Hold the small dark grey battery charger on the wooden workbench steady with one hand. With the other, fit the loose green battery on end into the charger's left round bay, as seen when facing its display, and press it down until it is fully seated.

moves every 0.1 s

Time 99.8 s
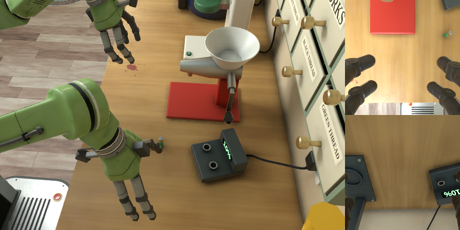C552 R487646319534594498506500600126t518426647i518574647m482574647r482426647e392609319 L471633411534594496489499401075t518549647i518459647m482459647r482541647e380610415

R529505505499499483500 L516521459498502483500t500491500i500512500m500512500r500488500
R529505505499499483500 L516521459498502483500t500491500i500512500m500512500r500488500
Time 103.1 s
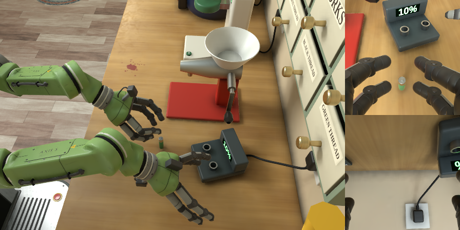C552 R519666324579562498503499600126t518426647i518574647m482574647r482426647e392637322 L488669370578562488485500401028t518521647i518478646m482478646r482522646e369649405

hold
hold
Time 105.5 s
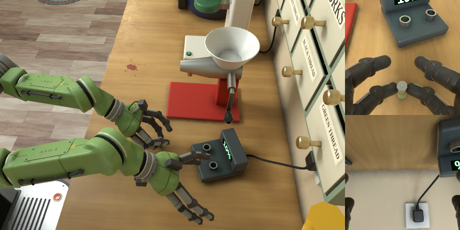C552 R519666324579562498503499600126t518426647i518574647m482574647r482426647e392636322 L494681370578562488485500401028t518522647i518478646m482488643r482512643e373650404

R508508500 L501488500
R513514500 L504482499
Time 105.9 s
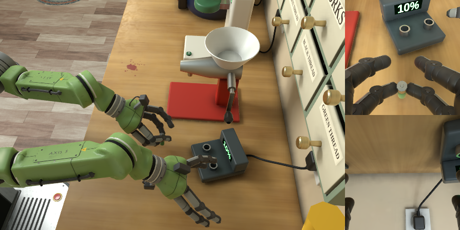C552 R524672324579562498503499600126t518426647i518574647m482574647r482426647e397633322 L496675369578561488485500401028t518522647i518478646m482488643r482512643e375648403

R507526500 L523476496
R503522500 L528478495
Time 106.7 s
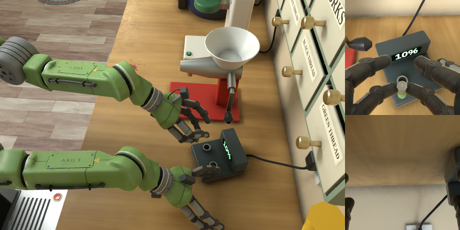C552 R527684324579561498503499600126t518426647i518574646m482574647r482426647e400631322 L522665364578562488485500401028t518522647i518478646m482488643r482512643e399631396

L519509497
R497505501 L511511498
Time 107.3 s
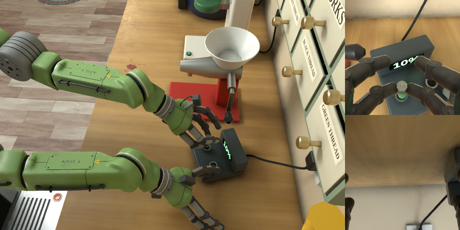C552 R527684324579561499503498600126t518426647i518574646m482574647r482426647e401631321 L528670363578562488485500401028t518522647i518478646m482488643r482512643e405626395

hold
hold
L500501501
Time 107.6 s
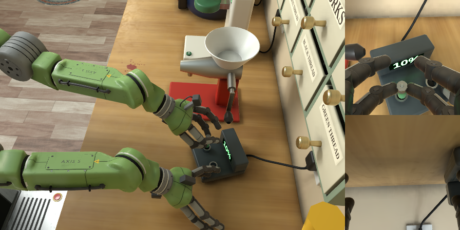C552 R527684324579561499503498600126t518426647i518574646m482574647r482426647e401631321 L528670363578561488485500401028t518522647i518478646m482488643r482512643e405626395

L500502501
L500503501
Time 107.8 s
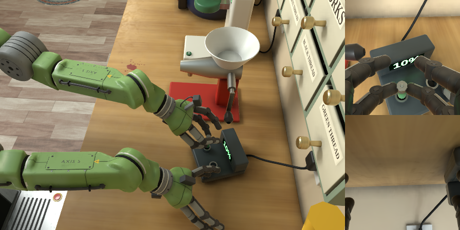C552 R527684324579561499503498600126t518426647i518574646m482574647r482426647e401631321 L528670363578561488485500401028t518522647i518478646m482488643r482512643e405626395

L499505501
L499505501
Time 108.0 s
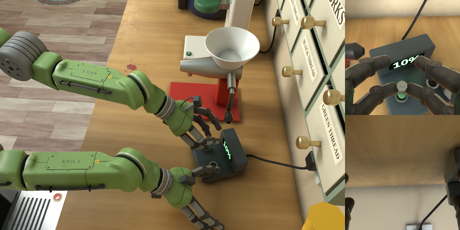C552 R527684324579561499503498600126t518426647i518574646m482574647r482426647e401631321 L528671363578561488485500401028t518522647i518478646m482488643r482512643e405626395

Ri500499501 L499505501
L499504501
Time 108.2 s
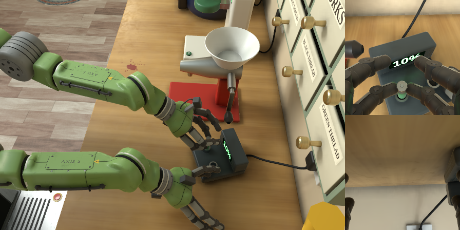C552 R527684324579561499503498600126t518426647i518574647m482574647r482426647e401631321 L528672363578562488485500401028t518522647i518478646m482488643r482512643e406626395

L499505501
L499505501
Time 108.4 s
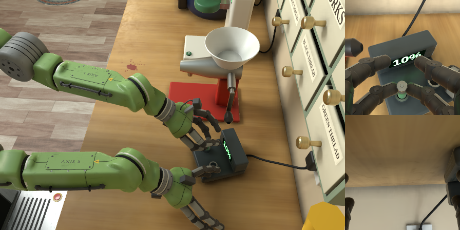C552 R527684324579561499503498600126t518426647i518574647m482574647r482426647e401631321 L528673363578561488485500401028t518522647i518478646m482488643r482512643e406627395

Ri500499500 L499505501
hold
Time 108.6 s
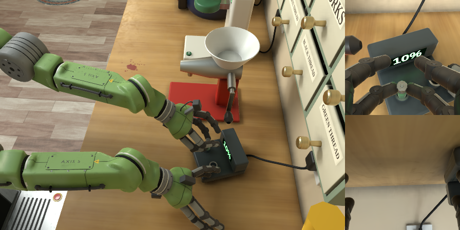C552 R527684324579561499503498600126t518426647i518574647m482574647r482426647e401631321 L528675363578562488485500401028t518522647i518478646m482488643r482512643e406627395

hold
hold
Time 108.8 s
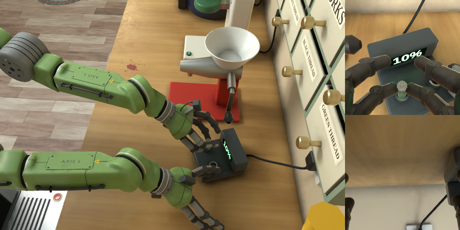C552 R527684324579561499503498600126t518426647i518574647m482574647r482426647e401631321 L528675363578561488485500401028t518522647i518478646m482488643r482512643e406627395

L499501501
L499502501
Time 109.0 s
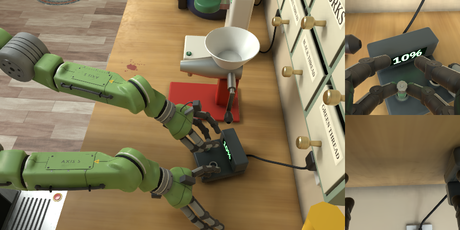C552 R527684324579561499503498600126t518426647i518574647m482574647r482426647e401631321 L528675363578561488485500401028t518522647i518478646m482488643r482512643e406627395

L499503501
hold
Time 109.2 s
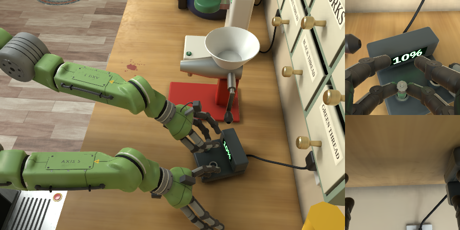C552 R527684324579561499503498600126t518426647i518574647m482574647r482426647e401631321 L528675363578561488485500401028t518522647i518478646m482488643r482512643e406627395

L498503501
L498504501
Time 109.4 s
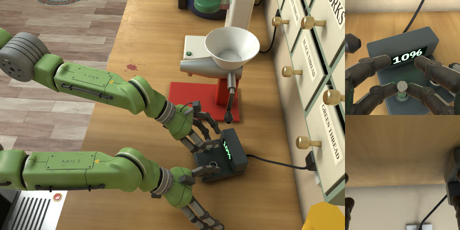C552 R527684324579561499503498600126t518426647i518574647m482574647r482426647e401631322 L528676363578561488485500401028t518522647i518478646m482488643r482512643e406627395

hold
L499504501
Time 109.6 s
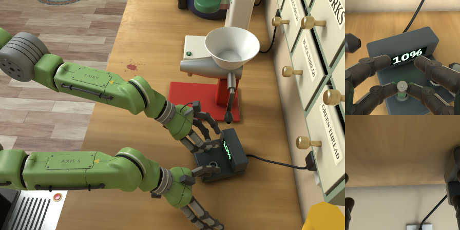C552 R526684324579561499503498600126t518426647i518574647m482574647r482426647e401631322 L528676363578561488485500401028t518522647i518478646m482488643r482512643e406627395

hold
hold
Lm500509496r500491496
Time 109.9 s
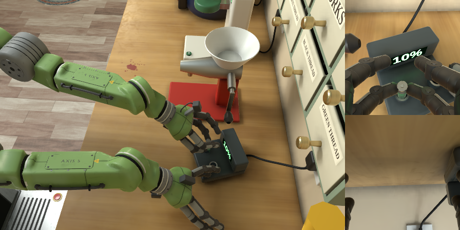C552 R526684324579561499503498600126t518426647i518574647m482574647r482426647e401631322 L528676363578561488485500401028t518522647i518478646m482488643r482512642e406627395

L498503501m500503499r500497499
L498502501t500501500m500499500r500501500
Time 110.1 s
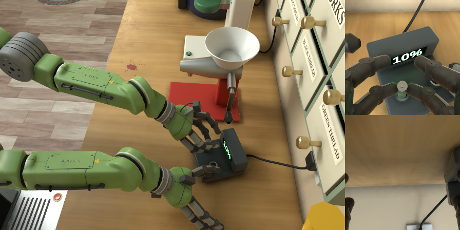C552 R526684324579561499503498600126t518426647i518574647m482574647r482426647e401631322 L528676363578561488485500401028t518522647i518478646m482487643r482512643e406627395

Lt500502500i500498500m500499500r500501500
L499501501t500503500i500497500m500498500r500502500
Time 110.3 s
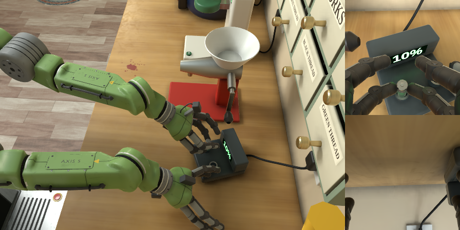C552 R527684324579561499503498600126t518426647i518574647m482574647r482426647e401631322 L528676363578562488485500401029t518522647i518478646m482486643r482514643e406627395

Lt500503500i500496500m500498500r500502500
Lt500505500i500495500m500492501r500507501
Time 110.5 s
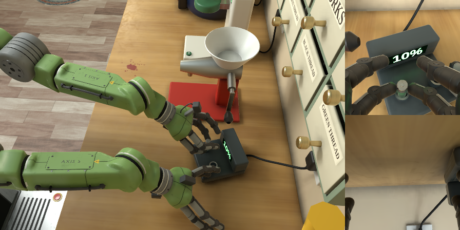C552 R527684324579561499503498600126t518426647i518574646m482574647r482426647e401631321 L528676363578562488485500401034t518525647i518475646m482485643r482515643e406627395

Li500497500m500490502r500510502
Lt500502500m500490503r500510503
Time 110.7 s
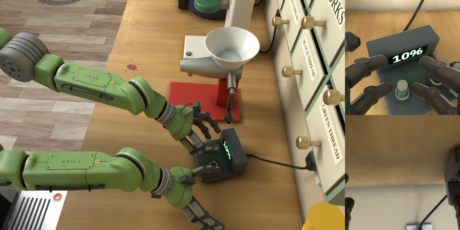C552 R527684324579561499503498600126t518426647i518574646m482574647r482426647e401631321 L528676363578562488485500401039t518528647i518473646m482479644r482521644e406627395

R497504501 L499497501m500493502r500508502
R497499501 L497490501m500496501r500505502
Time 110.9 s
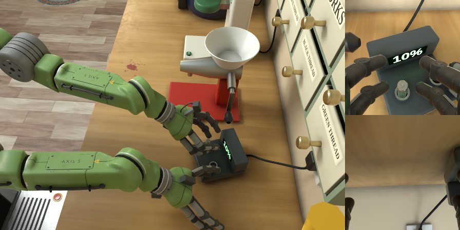C552 R527684324579561499503498600126t518426647i518574647m482574647r482426647e401631321 L528676364578562488485500401039t518528647i518473646m482475646r482525646e406627395

R496493500 L493480501m500497501
R494483499 L486470502
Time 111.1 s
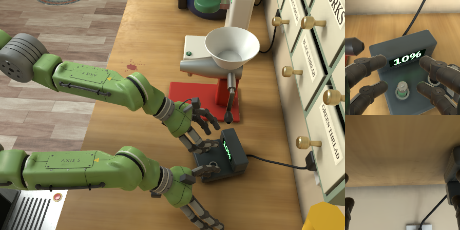C552 R526683324579562498503499600126t518426647i518573647m482574647r482426647e400632322 L527671364578562488485500401039t518528647i518473646m482473646r482527646e404628395

R491474498 L477463504
R486470496i500501500 L469462505
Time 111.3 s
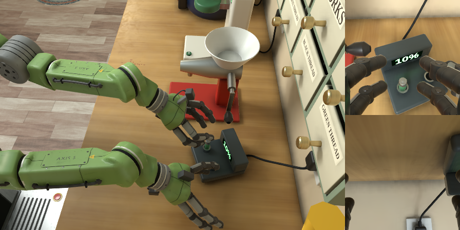C552 R525678324579562498503499600126t518426647i518573647m482574647r482426647e398634321 L523666365578561488485500401039t518528647i518473646m482473647r482527646e400630396

R482470494 L466466505
R480473493 L471476504
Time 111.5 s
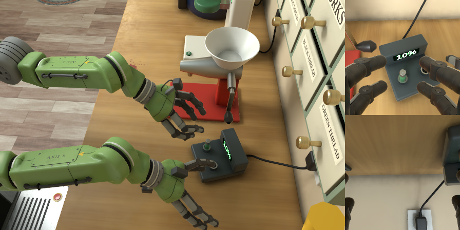C552 R521671322579561498503499600126t518426647i518574647m482574647r482426647e394636321 L515657366578561488485500401039t518528647i518473646m482472647r482527647e394632398

R480476493 L479484502
R481480493 L489493501
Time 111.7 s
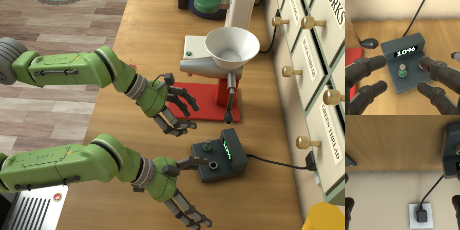C552 R516666321579561498503499600126t518426647i518575647m482574647r482426647e391638320 L511654366578561488485500401039t518528647i518473646m482472647r482527647e391634398

R482483493
R485488494
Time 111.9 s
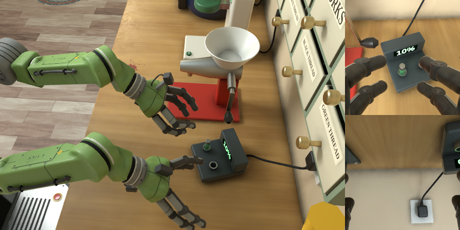C552 R513663319579561498503499600126t518426647i518574647m482574647r482426647e388639319 L511654366578561488485500401039t518528647i518473646m482472647r482527647e391634398

R489491496
R494495498
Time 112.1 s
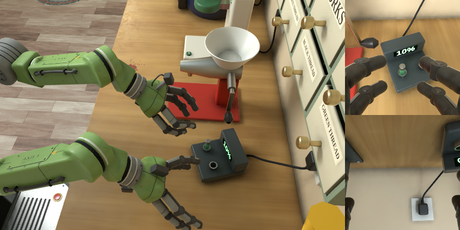C552 R511661319579562498503499600126t518426647i518574647m482574647r482426647e386640319 L511654366578562488485500401039t518528647i518473646m482472647r482527647e391634398

R497498500
hold
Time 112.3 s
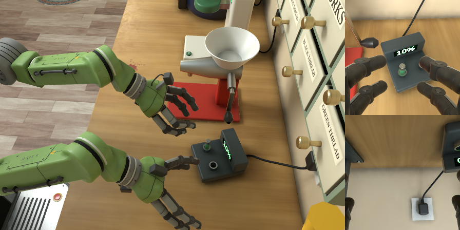C552 R511661319579562498503499600126t518426647i518574647m482574647r482426647e386641319 L511654366578562488485500401039t518528647i518473646m482472647r482527647e391634398

hold
hold
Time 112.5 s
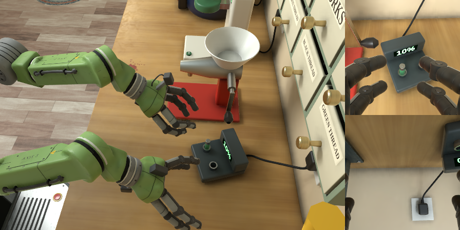C552 R511661319579562498503499600126t518426647i518574647m482574647r482426647e386640319 L511654366578562488485500401039t518528647i518473646m482472647r482527647e391634398

hold
hold
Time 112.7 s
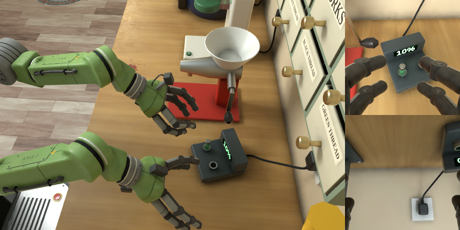C552 R511661319579562498503499600126t518426647i518574647m482574647r482426647e386640319 L511654366578562488485500401039t518528647i518473646m482472647r482527647e391634398

hold
hold
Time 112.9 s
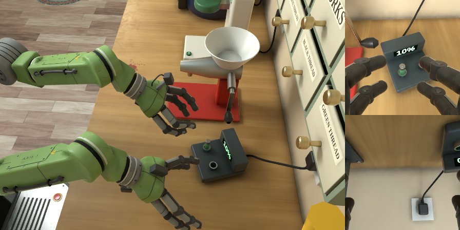C552 R511661319579562498503499600126t518426647i518574647m482574647r482426647e386640319 L511654366578562488485500401039t518528647i518473646m482472647r482527647e391634398

done
